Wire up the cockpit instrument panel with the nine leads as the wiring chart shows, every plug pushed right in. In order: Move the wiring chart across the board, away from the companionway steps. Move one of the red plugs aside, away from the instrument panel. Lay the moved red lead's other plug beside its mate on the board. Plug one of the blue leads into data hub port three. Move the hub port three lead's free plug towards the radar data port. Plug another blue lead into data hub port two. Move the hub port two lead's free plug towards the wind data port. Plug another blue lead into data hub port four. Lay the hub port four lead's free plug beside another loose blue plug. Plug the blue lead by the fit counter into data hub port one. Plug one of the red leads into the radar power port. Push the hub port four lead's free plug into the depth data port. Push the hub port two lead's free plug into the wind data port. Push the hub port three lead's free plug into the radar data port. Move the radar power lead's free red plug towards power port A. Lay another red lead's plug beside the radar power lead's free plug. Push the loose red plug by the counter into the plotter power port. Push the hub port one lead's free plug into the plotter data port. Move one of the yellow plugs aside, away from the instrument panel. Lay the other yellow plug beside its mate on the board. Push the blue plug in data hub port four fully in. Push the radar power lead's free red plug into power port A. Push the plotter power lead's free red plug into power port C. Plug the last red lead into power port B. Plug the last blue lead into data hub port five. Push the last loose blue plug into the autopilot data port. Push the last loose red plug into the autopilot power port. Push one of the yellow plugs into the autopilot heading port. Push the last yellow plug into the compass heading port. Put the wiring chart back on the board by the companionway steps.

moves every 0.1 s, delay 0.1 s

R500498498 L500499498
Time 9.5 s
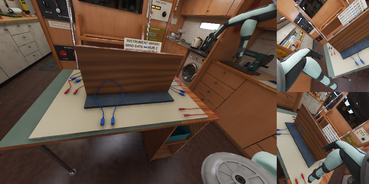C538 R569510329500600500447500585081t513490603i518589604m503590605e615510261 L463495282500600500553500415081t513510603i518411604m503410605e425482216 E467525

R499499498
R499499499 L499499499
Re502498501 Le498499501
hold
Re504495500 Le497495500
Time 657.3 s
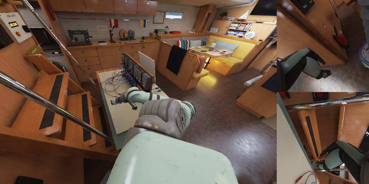C541 R467623364480574564404500470010t513524604i513556605m506537563e567594327 L446720157500600500589500454013t513479605i513443605m505463562e499614129 E428540

R508518543500511500500
R506522542501510499500
R506523541501509499500
R506523541501509500500
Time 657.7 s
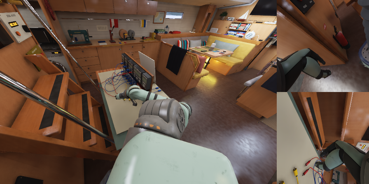C541 R471632383491575566401500486011t513523604i513556605m506537563e564597328 L446720157500600500589500454013t513478605i513443605m505463562e500614129 E428540

R506523538501508500500
R505524533500507500500e484511504
R503523525500505500500
R502522515501504500500
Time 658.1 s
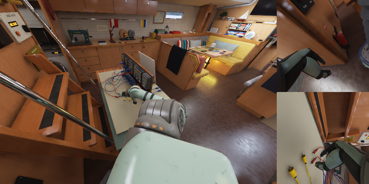C541 R475642399498575566400500497011t513523604i513556605m506537563e558601330 L446720157500600500589500453013t513479605i513443605m505463562e500614129 E428540

R501517507
R499511502
R499505499
hold
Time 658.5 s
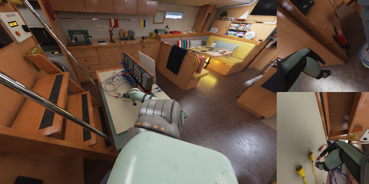C541 R475649402499574567400500499011t513523604i513556605m506537563e554604330 L446720157500600500589500454013t513479605i513443605m505463562e500614129 E428540

hold
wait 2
R499504500
R498509500
R498511501
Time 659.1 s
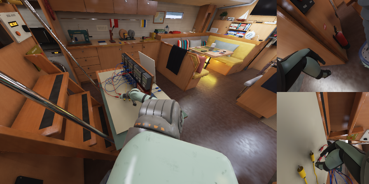C541 R475650402499574567400500499011t513523604i513556605m506537563e554604330 L446720157500600500589500453013t513478605i513443605m505463562e500614129 E428540

R499513501
R499511500
R499506499
R500502499
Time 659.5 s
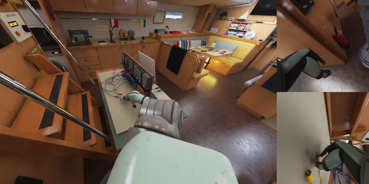C541 R475656402499574567400500499011t513523604i513556605m506537563e552606329 L446720157500600500589500454013t513479605i513443605m505463562e500614129 E428540

hold
hold
Rt501503500i500499500
Rt501506499i500496499m500500497
Rt501505499
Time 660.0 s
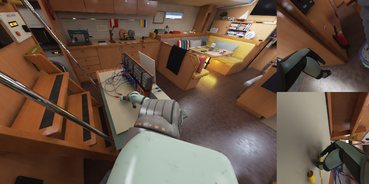C541 R475657402499574567400500499010t512524604i513556605m506537563e552606329 L446720157500600500589500453013t513479605i513443605m505463562e500614129 E428540

hold
Rt501504499i501498500m500500497
Rt501504499i501497500
Rt501505499m500500497
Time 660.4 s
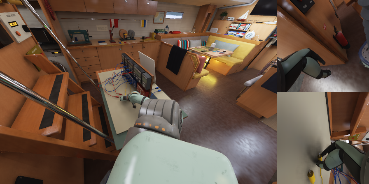C541 R475657402499574567400500499004t513528603i513552604m506537559e552606329 L446720157500600500589500454013t513479605i513443605m505463562e500614129 E428540

R499499500t500502500i500499500m500500497
R499496500i500499500
R499493499
R501487495i500498500
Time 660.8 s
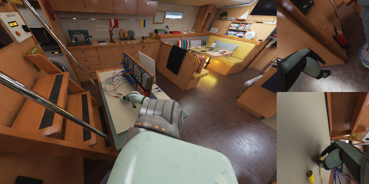C541 R475656402499574567400500499003t513529604i514552605m506537556e552606329 L446720157500600500589500454013t513479605i513443605m505463562e500614129 E428540

R502482489500499500500i500497499m500500501
R504482480499496500500
R506485472500493500500t500503499i500496499
R508488467500488500500t500505499m500500499e526482493
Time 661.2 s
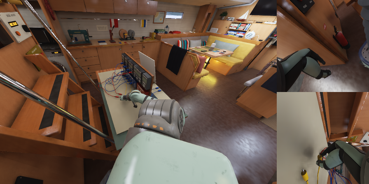C541 R476650396497574567400500495003t513529604i513551604m506537556e557604328 L446720157500600500589500453013t513478605i513443605m505463562e500614129 E428540

R509492464500484500500t501506499i501495499e528472499
R509495462500482500500t501507498i501494498m500500498
R508496462500481500500t501507498i501492498
R507495462499481500500t501508497i501491497m500501498
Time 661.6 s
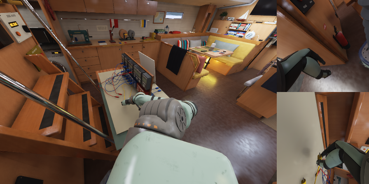C541 R479647382484574565403500475002t513530604i513551605m506537555e569593326 L446720157500600500589500453013t513479605i513443605m505463562e500614129 E428540

R507496463499480500500
R507498466500478500500t501509497
R509501471500476500500
R509503477499474500500
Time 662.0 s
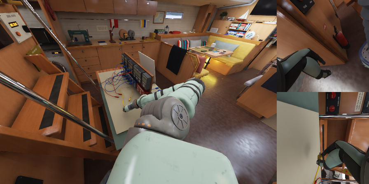C541 R482646366465574558415500448002t513530604i513550605m506538553e571566339 L446720157500600500589500454013t513479605i513443605m505463562e499614129 E428540

R509503481499472499500
R510502482500470499500
R511502483500470500500
R511503483499470500500
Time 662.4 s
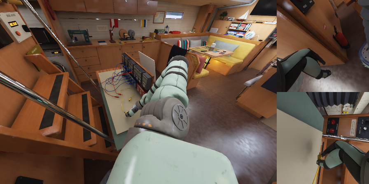C541 R487647354443574536448500415002t513530604i513550605m506538553e550546354 L447720157500600500589500453013t513478605i513443605m505463562e500614129 E428540

R510503484499470499500
R508503485500471499500
R507504486500474499500
R505507490500480499500
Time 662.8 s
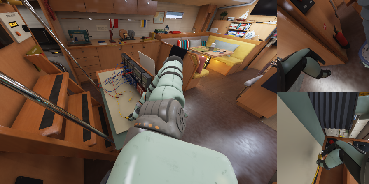C541 R490649347434574511483500401002t513530604i513550605m506538553e544547356 L446720157500600500589500454013t513479605i513443605m505463562e499614129 E428540

R502509495500486499500
R500510499500492499500
R499510502500497500500
R498508502t500505499i501494499
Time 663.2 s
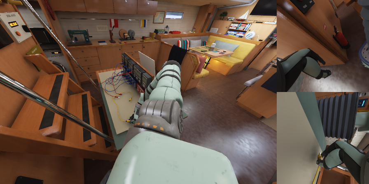C541 R491654344433574496506500400002t513530604i513550605m506538553e544553357 L446720157500600500589500453013t513478605i513443605m505463562e500614129 E428540

R498505501t499502500i500497500
Rm500499502
Ri501496498
Rt500505499i501494498
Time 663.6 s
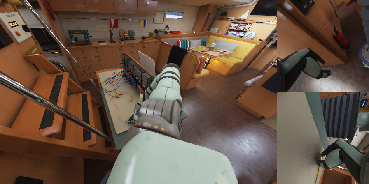C541 R491656345433574496506500400003t512529604i513551605m506537554e545557356 L446720157500600500589500453013t513479605i513443605m505463562e500614129 E428540

hold
hold
hold
hold
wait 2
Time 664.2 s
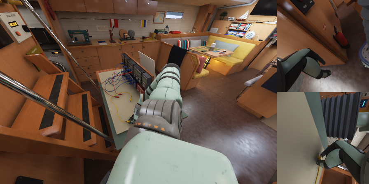C541 R491656345433574496506500400002t512529604i513551605m506537555e545557356 L446720157500600500589500453013t513479605i513443605m505463562e500614129 E428540

Rt500502499i500498499
Rt500500499i500499500
Rt500499500i500501500
Rt500498500i500502500
Rt500498501i500502500
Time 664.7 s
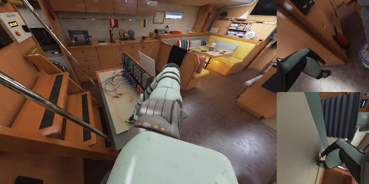C541 R491656345433574496506500400003t512528604i513552605m506537555e545557357 L446720157500600500589500453013t513479605i513443605m505463562e500614129 E428540

Rt500497500i500503500
Rt500497500i500503500
Rt500496500i500502500m500500502
Rt501497500m500499503
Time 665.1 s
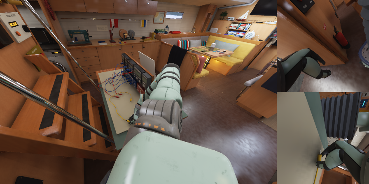C541 R491656345433574496506500400008t512525604i513555605m506537555e545557357 L446720157500600500589500453013t513479605i513443605m505463562e500614129 E428540

Rm499500505
R500494499m499500502
R500487499m500500502
R499478499m500500502
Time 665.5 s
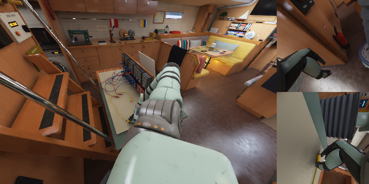C541 R491655345433574496506500400011t513523604i513556605m505536559e544556357 L446720157500600500589500453013t513479605i513443605m505463562e500614129 E428540

R499469500500502500500
R498469501500508500500m500500502
R495475503499516500500m500500502
R494482505499523500500
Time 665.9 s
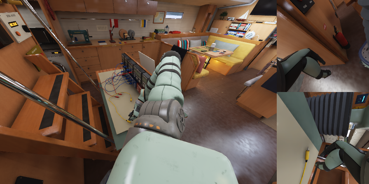C541 R491643346433575502497500400011t513523604i513556605m505536561e540542357 L446720157500600500589500454013t513479605i513443605m505463562e500614129 E428540

R494487507500527501500
R493489507500529501500
R493490508500530500500
R493490508500531500500
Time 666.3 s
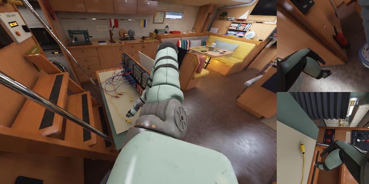C541 R488638350440575528457499410011t513523604i513556605m505536562e533532356 L446720157500600500589500454013t513479605i513443605m505463562e500614129 E428540

R492489508501531501500
R493491507501527500500
R495493505500520500500
R497495503500513500500
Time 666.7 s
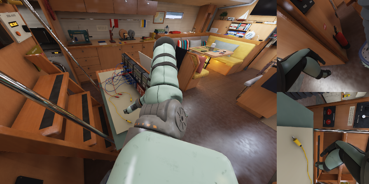C541 R486634354457575551424500435011t513523604i513556605m505536562e529528356 L446720157500600500589500454013t513479605i513443605m505463562e500614129 E428540

R498497502
hold
hold
hold
R498499498
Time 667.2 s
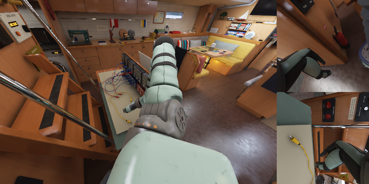C541 R485634355461575554419500442011t513523604i513556605m505536562e529527356 L446720157500600500589500454013t513479605i513443605m505463562e500614129 E428540

R494501493498499501500
R487504485494496503500
R479507477491493505500
R473508473489491506500
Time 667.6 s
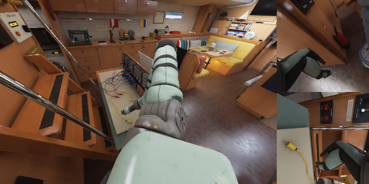C541 R481636350457576548421494439011t513523604i513556605m505536562e531530356 L446720157500600500589500454013t513478605i513443605m505463562e500614129 E428540

R467505473489490506500e530537500
R465502478492491506500e535543496
R466499490496494505500e539548490
R468496506501499503500e536554484
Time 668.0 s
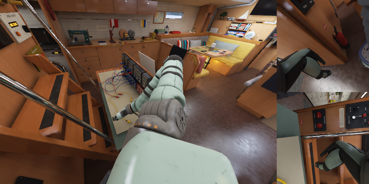C541 R466638339445577531431479431011t513523604i513556605m505536562e545547356 L446720157500600500589500453013t513479605i513443605m505463562e500614129 E428540

R475494526505507501500e535553478
R487494544507515499500e533553471
R502495557508522496500e530553465
R519496565507528494500e526551460
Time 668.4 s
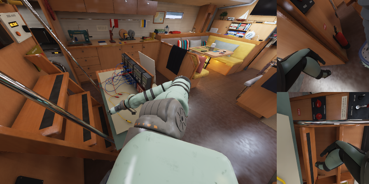C541 R458637354450574544422483440011t513523604i513556605m505536562e559569347 L446720157500600500589500454013t513478605i513443605m505463562e500614129 E428540

R534499565506532493500e522545459
R543501557504532493500e515539461
R544502545502528493500e510532466
R538502532502522494500
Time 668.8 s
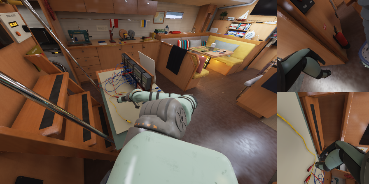C541 R475637381483575564402495479011t513523604i513556605m505536562e568587332 L446720157500600500589500454013t513479605i513443605m505463562e499614129 E428540

R526501518501515497500
R511500507501508499500
R502499502
hold
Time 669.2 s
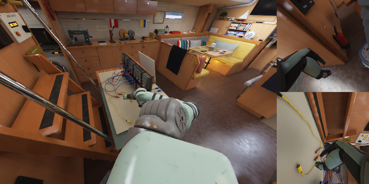C541 R485638388498574567400499497011t513523604i513556605m505536562e570593324 L446720157500600500589500454013t513479605i513443605m505463562e499614129 E428540

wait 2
R499499499
R499500500
R501503504
R503507509
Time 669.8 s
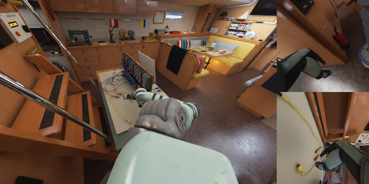C541 R485638388498574567400499498011t513523604i513556605m505536562e570594324 L446720157500600500589500454013t513479605i513443605m505463562e499614129 E428540

R505512515500499499500
R506516520
R507518521
R507516519
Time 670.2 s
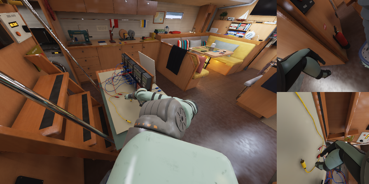C541 R487643394498574567400500497011t513523604i513556605m505536562e569591328 L446720157500600500589500454013t513478605i513443605m505463562e499614129 E428540

R505511514
R503506509
R501502503
hold
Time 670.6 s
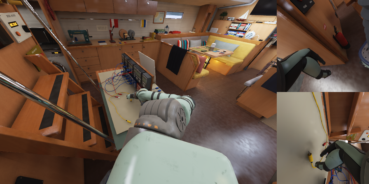C541 R490649401498574567400500497011t513523604i513556605m505536562e567589332 L446720157500600500589500453013t513478605i513443605m505463562e499614129 E428540

hold
hold
R499499500
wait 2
R499503499
R500509499500499499500
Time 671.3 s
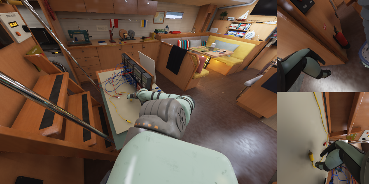C541 R490650401498574567400500497011t513523604i513556605m505536562e566589332 L446720157500600500589500454013t513479605i513443605m505463562e500614129 E428540

R500513499
R500514499
R500511499
R499507499
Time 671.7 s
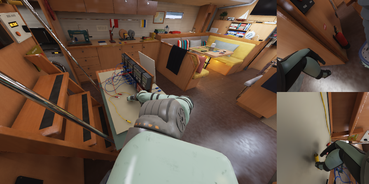C541 R490655401498574567400501496011t513523604i513556605m505536562e565591332 L446720157500600500589500454013t513479605i513443605m505463562e499614129 E428540

hold
R500500499
Rt500503500i500498500
R500500499499500500500t500505500i500496500
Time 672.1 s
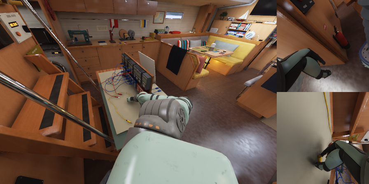C541 R490657401498574567400501496011t512523604i513556605m505536562e564592332 L446720157500600500589500454013t513478605i513443605m505463562e499614129 E428540

hold
R499500500t501505500i501494500
Rt501505500i501493500
R500500500i501493500
